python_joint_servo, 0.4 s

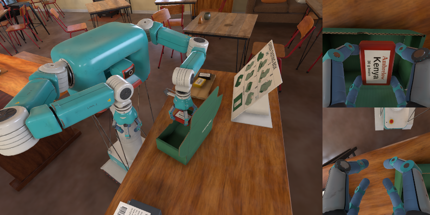R joints 86 66 -73 128 102 -86 37, 337 -208 173, -9 0 -100, 73 68 -6, 39, tips 0 -26 123, 26 0 123, 0 26 123, -27 0 123. L joints 80 23 -66 86 81 -96 34, 448 21 117, -1 1 -100, -72 69 2, 78, tips 0 47 123, 42 0 123, 0 -44 123, -45 0 123. Torso joints 407. Base. Camera 768 -484 719, -49 56 -67, 79 60 -8
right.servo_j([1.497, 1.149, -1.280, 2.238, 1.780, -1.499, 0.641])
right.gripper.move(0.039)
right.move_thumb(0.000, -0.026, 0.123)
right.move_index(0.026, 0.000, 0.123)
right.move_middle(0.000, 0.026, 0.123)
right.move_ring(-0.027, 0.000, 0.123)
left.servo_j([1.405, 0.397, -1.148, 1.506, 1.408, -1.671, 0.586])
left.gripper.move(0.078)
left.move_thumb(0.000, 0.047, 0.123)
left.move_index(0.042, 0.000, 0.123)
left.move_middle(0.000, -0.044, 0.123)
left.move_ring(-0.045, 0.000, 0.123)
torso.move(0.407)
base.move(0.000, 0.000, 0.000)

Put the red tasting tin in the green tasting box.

right.servo_j([1.497, 1.148, -1.280, 2.237, 1.781, -1.499, 0.641])
left.servo_j([1.457, 0.159, -1.182, 1.153, 1.359, -1.604, 0.451])
left.gripper.move(0.063)
left.move_thumb(0.000, 0.037, 0.123)
left.move_index(0.024, 0.000, 0.119)
left.move_middle(-0.002, -0.024, 0.119)
left.move_ring(-0.023, 0.000, 0.119)
